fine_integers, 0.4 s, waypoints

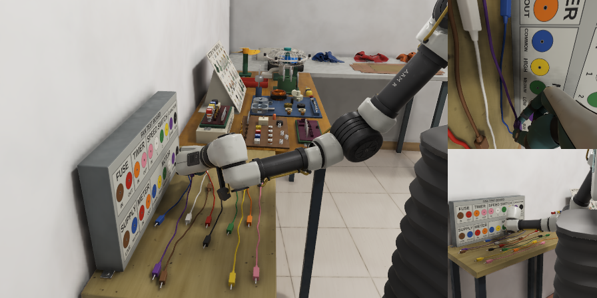R 466 -564 41, -31 -72 -62, 93 -37 -3, 1, tips 15 35 124, 16 58 126, 6 44 68, -10 40 59, -21 40 54. Base. Camera 752 303 532, -37 -83 -42, -91 41 0
46626,-56384,4079,20387,14056,-10118,100,1453,3506,12441,1588,5787,12576,609,4425,6761,-991,4042,5935,-2106,4017,5372,0,0,0

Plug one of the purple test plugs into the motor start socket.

45517,-57239,5745,16992,16919,-9685,57,1538,4216,12237,1682,5121,12365,604,4411,6645,-1000,4041,5923,-2068,4018,5378,3,7,5
